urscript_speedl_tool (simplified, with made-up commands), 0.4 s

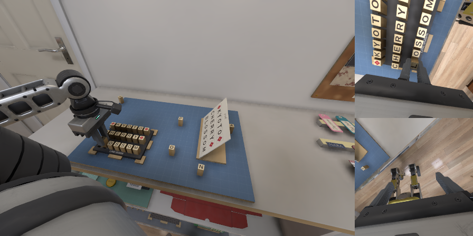R 286 167 11, 0 100 0, 80 0 -60, 110. L -258 366 318, 0 100 0, -21 0 -98, 17. Base. Head 37 40. Camera 431, 0 65 76, 100 0 0

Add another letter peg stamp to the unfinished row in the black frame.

right: speedl(in_tool([0.000, 0.000, 0.000, 0.00, 0.00, 0.00]), a=5)
right: rq_move(0)
left: speedl(in_tool([-0.001, -0.002, 0.012, 0.00, 0.00, 0.02]), a=5)
left: rq_move(255)
set_base([0.000, 0.000, 0.000])
set_head([0.00, 0.00])
